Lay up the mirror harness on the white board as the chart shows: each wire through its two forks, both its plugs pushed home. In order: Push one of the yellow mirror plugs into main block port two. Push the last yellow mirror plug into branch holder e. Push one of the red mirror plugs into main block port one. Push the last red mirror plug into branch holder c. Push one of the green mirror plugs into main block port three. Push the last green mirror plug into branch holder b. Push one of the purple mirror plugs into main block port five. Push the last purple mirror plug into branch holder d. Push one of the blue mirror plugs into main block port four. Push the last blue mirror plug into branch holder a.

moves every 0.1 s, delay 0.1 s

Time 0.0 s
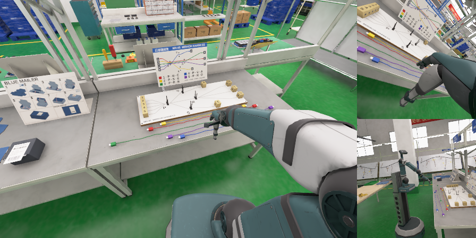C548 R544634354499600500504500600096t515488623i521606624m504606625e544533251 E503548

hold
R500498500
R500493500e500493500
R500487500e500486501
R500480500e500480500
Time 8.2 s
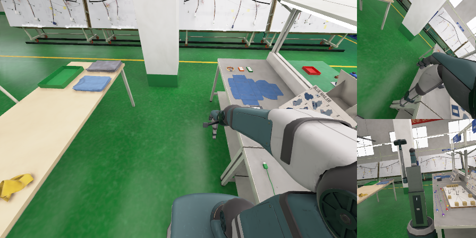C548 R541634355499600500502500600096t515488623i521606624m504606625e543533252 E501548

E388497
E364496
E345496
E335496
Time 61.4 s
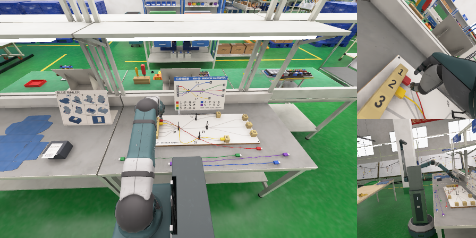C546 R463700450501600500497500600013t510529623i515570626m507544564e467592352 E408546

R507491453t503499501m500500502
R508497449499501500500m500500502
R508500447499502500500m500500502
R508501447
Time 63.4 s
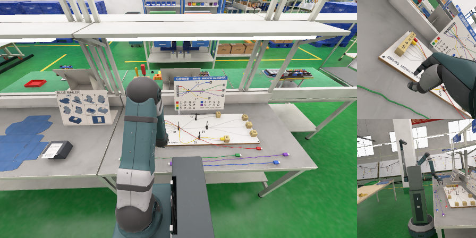C546 R475698380501600500509500600013t515527624i515567625m507543574e474559332 E408546

B477500500
B470500500
B464500500
B458500500
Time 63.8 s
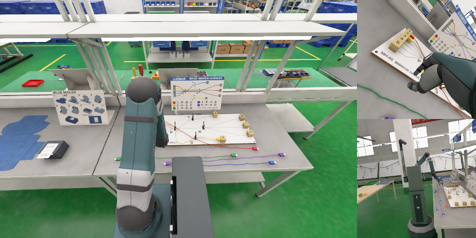C546 R475698380501600500509500600013t515527624i515567625m507543574e474559332 E408546

B453500500
B448500500
B443500500
B438500500
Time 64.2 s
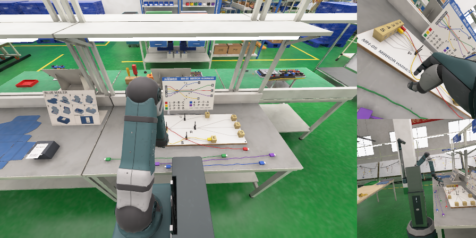C546 R475698380501600500509500600013t515527624i515567625m507543574e474559332 E408546

B434500500
B431500500
B429500500
B427500500
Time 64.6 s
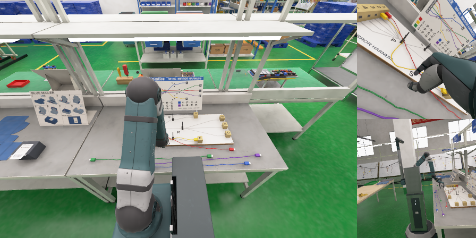C546 R475698380500600500509500600013t515527624i515567625m507543574e474559332 E408546

B425500500
B424500500
B423500501
B425500501
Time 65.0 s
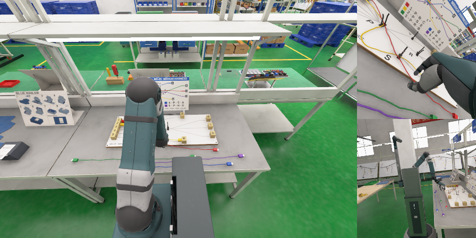C546 R475698380500600500509500600013t515527624i515567625m507543574e474559332 E408546

B426500500
B427500500
B429500500
B432500500
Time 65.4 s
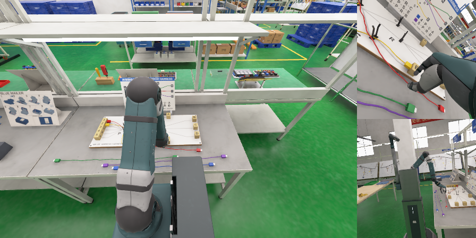C546 R475698380500600500509500600013t515527624i515567625m507543574e474559332 E408546

B435500500
B440500500
B444500501
B449500501
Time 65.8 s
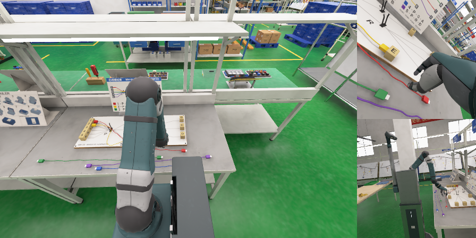C546 R474698380500600500509500600013t515527624i515567625m507543574e473559332 E408546

B454500500
B460500500
B466500500
B473500500
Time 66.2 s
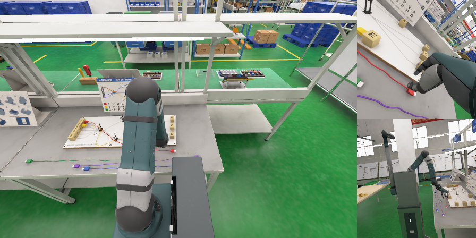C546 R474698380500600500509500600013t515527624i515567625m507543574e473559332 E408546

B480500500
B486500500
B492500500
hold
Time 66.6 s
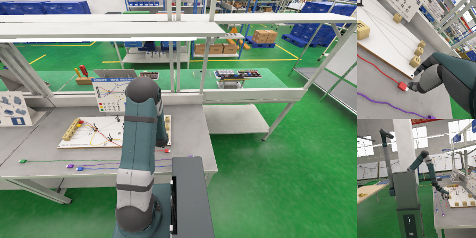C546 R474698380500600500509500600013t515527624i515567625m507543574e473559332 E408546

hold
R499502500t500498500i500502500
R500511500t500496500i500503500
R500522500
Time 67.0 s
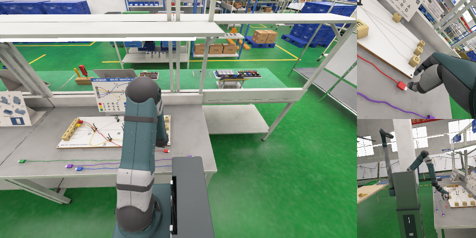C546 R475698380500600500509500600014t515527624i515568625m507543574e474559332 E408546

R499531500500499500500
R499535501
R499532500
R500527500
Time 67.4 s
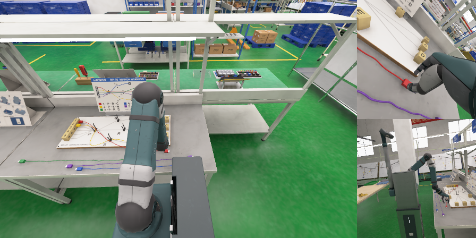C546 R474710380501600500508500600019t515523624i515570625m507544574e474570340 E408546

R500521499
R500515500
R500507500
R500502500
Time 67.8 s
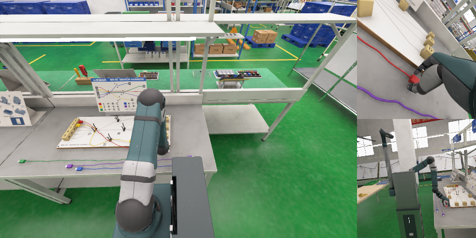C546 R474719380501600500508500600019t515523624i515570625m507544574e475578346 E408546

hold
hold
Rt500505500i500496500
hold
Rt500505500i500496500
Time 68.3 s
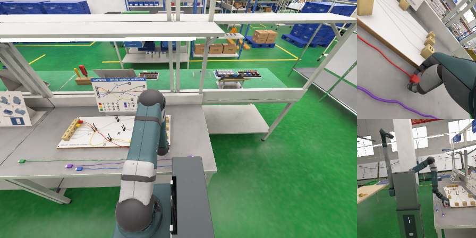C546 R474720380501600500508500600016t515525624i515568625m507544574e475579346 E408546

Rt500504500i500496500
Rt500504500i500496500
Ri500495500
Rt501505499i501494499
Rt502519494i503481493m500500498
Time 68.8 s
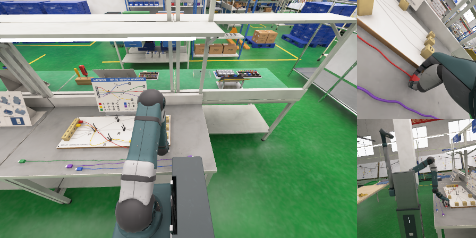C546 R474720380501600500508500600009t515530624i515564626m507544574e475579346 E408546

Rt504532486i506469485m500500497
Rt504536483i506466482m500500497
Rt504536482i507466482m500500497
Rt504536483m500500497
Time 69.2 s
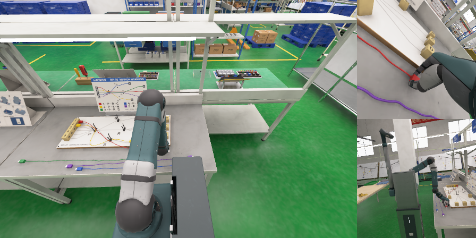C546 R474720380501600500508500600006t515532624i516562625m507544571e475579346 E408546

Rt504535483m500500497
Rm500500497
hold
R499492500500499500500m500500497
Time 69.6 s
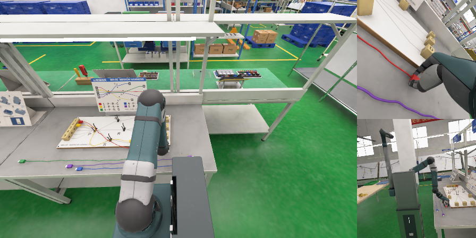C546 R474720380501600500508500600006t515532624i516562625m507544567e475579346 E408546

R495479500
R490466499500497500500
R484458499500496500500m500501498
R481457499500496500500
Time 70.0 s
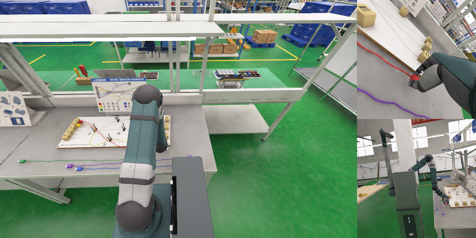C546 R471710380501600500505500600006t515532624i516562625m507544564e473572342 E408546

R481463499500496501500
R486474500499497500500
R493488500
hold
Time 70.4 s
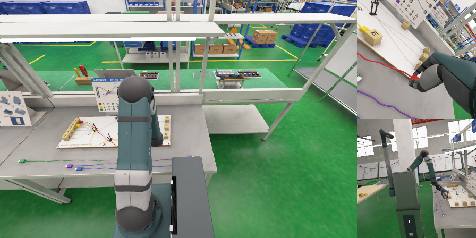C546 R465696380501600500500500600006t515532624i516562625m507545563e469558331 E408546

R499500500500500500500
hold
hold
R495485500500499500500
R490469500500498500500
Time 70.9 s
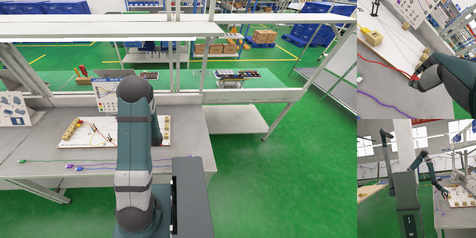C546 R465696380500600500500500600006t515532624i516562625m507545563e468558330 E408546

R487455500500497500500
R485449499500496500500
R483445500500495500500
R482445500500495500500
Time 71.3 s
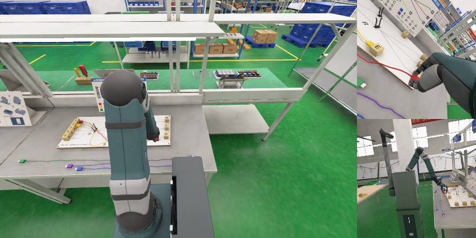C546 R460679380500600500495500600006t515532624i516562625m507545563e466546315 E408546

R482444500500496500500
R482444499499496500500
R482444499499496500500
R482444500500496500500
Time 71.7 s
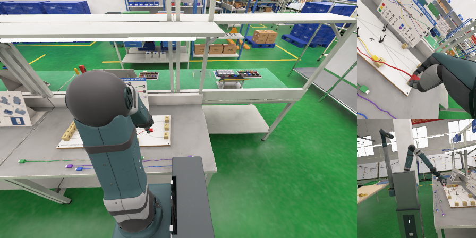C546 R453656379500600500489500599006t515532624i516562625m507545563e466537294 E408546

R481444500500495500500
R482445502500496500500
R485448508499497500500
R489452517
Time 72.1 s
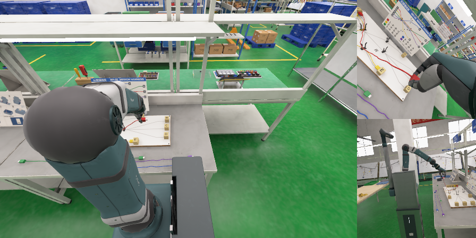C546 R446633380501600501483500598006t515532624i515562625m507545563e467534277 E408546

R497465532500501500500
R505479545500503500500
R511492553500505500500
R514498556500505500500
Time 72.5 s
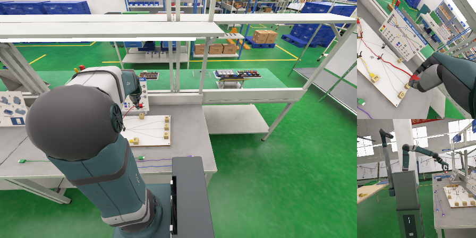C546 R445617392501600500483500599006t515532624i515562625m507545563e466535282 E408546

R514501557501504500500
R512503557501504500500
R511508555501503500500
R512515551501503500500
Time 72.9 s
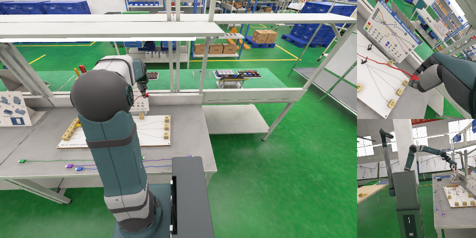C546 R450617415500600499489501599006t515532624i515562625m507545563e465540303 E408546

R517528538501503500500
R522540524502504500500
R525548511502504500500
R523552504501504500500
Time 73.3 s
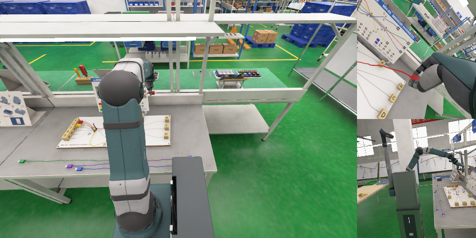C546 R456628431500600499494501600006t515532624i515562625m507545563e466548319 E408546

R518556500501503500500
R512558500501502500500
R505558499
R499558499
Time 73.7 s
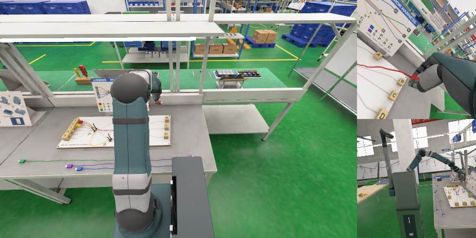C546 R463650432500600500499500600006t515532624i515562625m507545563e468554327 E408546

R495558499501499500500
R494557500
R494557499500499500500
R494557499500499500500
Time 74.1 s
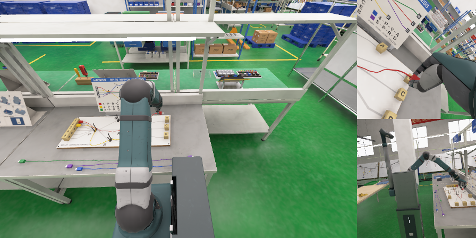C546 R462675432500600500498500600006t515532624i515562625m507545563e467564337 E408546

R494557500501499500500
R494554500501499500500
R496547499501499500500
R499539499
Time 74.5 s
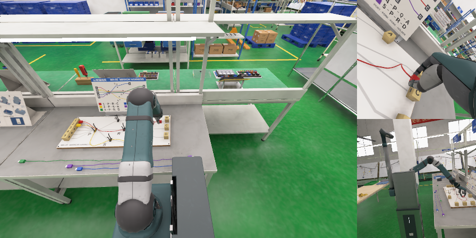C546 R460698432500600500497500600006t515532624i515562625m507545563e466579346 E408546

R502527499
R504518500
R503508500500501500500
R502503500
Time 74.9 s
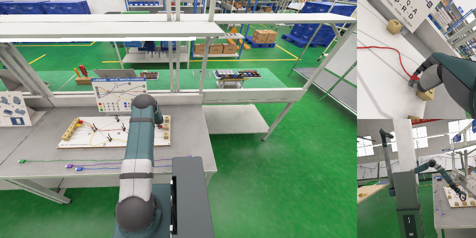C546 R460711432501600501496499600006t515532624i515562625m507545563e466588350 E408546

hold
hold
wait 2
R501499500
R503499500
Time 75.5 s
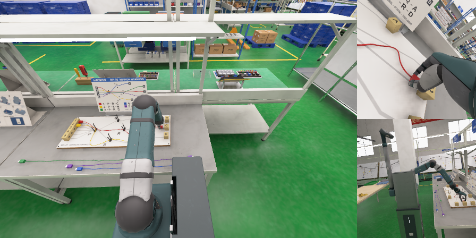C546 R461712432500600501497499600006t515532624i515562625m507545563e466588351 E408546

R505500500500501500500
R505500500
hold
hold
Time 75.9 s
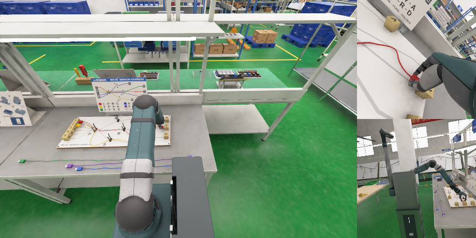C546 R462712432500600501498499600006t516532624i516562625m507545563e467588351 E408546

R502500499
hold
hold
R504500500
R506501499500501500500
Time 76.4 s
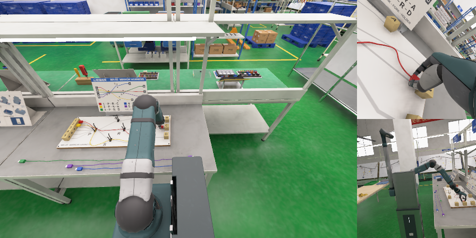C546 R462712432501600501498499600006t516532624i516562625m507545563e467588351 E408546

R508501498
R510501497500502500500
R511501497
R512502496500502500500
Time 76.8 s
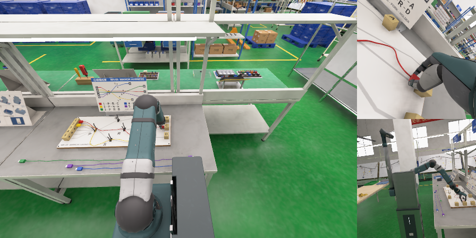C546 R464712432501600501499499600006t517533624i516562625m507545563e469588350 E408546

R514502495
R513502495499502500500
hold
hold
